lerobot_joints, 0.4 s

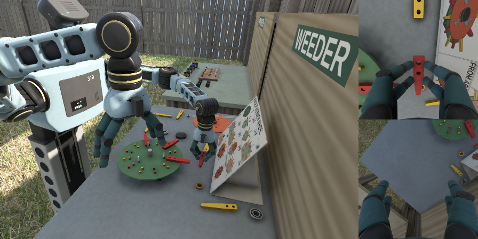R joints 132 35 -119 63 -59 103 144, 539 -277 359, 0 0 -100, 50 87 0, 112, tips 19 -66 131, 19 66 131, -19 66 131, -19 -66 131. L joints 87 19 -94 60 -91 84 49, 590 125 79, 1 0 -100, 99 15 1, 17, tips 19 17 130, 19 -16 131, -19 -15 131, -19 16 131. Torso joints 680. Base. Camera 775 -583 619, -34 82 -46, 92 40 3
{"right_j1.pos": 132.1, "right_j2.pos": 34.7, "right_j3.pos": -118.8, "right_j4.pos": 63.3, "right_j5.pos": -58.9, "right_j6.pos": 103.1, "right_j7.pos": 143.6, "right_grip.pos": 100, "right_thumb_x.pos": 18.6, "right_thumb_y.pos": -65.9, "right_thumb_z.pos": 131.2, "right_index_x.pos": 18.6, "right_index_y.pos": 65.7, "right_index_z.pos": 131.2, "right_middle_x.pos": -18.6, "right_middle_y.pos": 65.7, "right_middle_z.pos": 131.2, "right_ring_x.pos": -18.6, "right_ring_y.pos": -65.7, "right_ring_z.pos": 131.2, "left_j1.pos": 86.8, "left_j2.pos": 19.4, "left_j3.pos": -93.7, "left_j4.pos": 60.0, "left_j5.pos": -90.7, "left_j6.pos": 84.1, "left_j7.pos": 49.4, "left_grip.pos": 15, "left_thumb_x.pos": 18.9, "left_thumb_y.pos": 17.3, "left_thumb_z.pos": 130.3, "left_index_x.pos": 18.6, "left_index_y.pos": -15.6, "left_index_z.pos": 130.6, "left_middle_x.pos": -18.6, "left_middle_y.pos": -15.1, "left_middle_z.pos": 130.8, "left_ring_x.pos": -18.6, "left_ring_y.pos": 16.3, "left_ring_z.pos": 130.7, "t1.pos": 679.5, "forward.pos": 0.0, "left.pos": 0.0, "turn_left.pos": 0.0}

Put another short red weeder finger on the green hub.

{"right_j1.pos": 132.1, "right_j2.pos": 34.6, "right_j3.pos": -118.8, "right_j4.pos": 63.2, "right_j5.pos": -58.9, "right_j6.pos": 103.1, "right_j7.pos": 143.5, "right_grip.pos": 100, "right_thumb_x.pos": 18.6, "right_thumb_y.pos": -65.8, "right_thumb_z.pos": 131.2, "right_index_x.pos": 18.6, "right_index_y.pos": 65.7, "right_index_z.pos": 131.2, "right_middle_x.pos": -18.6, "right_middle_y.pos": 65.7, "right_middle_z.pos": 131.2, "right_ring_x.pos": -18.6, "right_ring_y.pos": -65.7, "right_ring_z.pos": 131.2, "left_j1.pos": 90.4, "left_j2.pos": 17.4, "left_j3.pos": -92.3, "left_j4.pos": 76.0, "left_j5.pos": -89.3, "left_j6.pos": 88.2, "left_j7.pos": 82.3, "left_grip.pos": 2, "left_thumb_x.pos": 18.9, "left_thumb_y.pos": 8.3, "left_thumb_z.pos": 127.0, "left_index_x.pos": 18.6, "left_index_y.pos": -1.5, "left_index_z.pos": 124.9, "left_middle_x.pos": -18.6, "left_middle_y.pos": -1.1, "left_middle_z.pos": 125.0, "left_ring_x.pos": -18.6, "left_ring_y.pos": 0.2, "left_ring_z.pos": 124.2, "t1.pos": 679.5, "forward.pos": 0.0, "left.pos": -0.1, "turn_left.pos": 0.0}
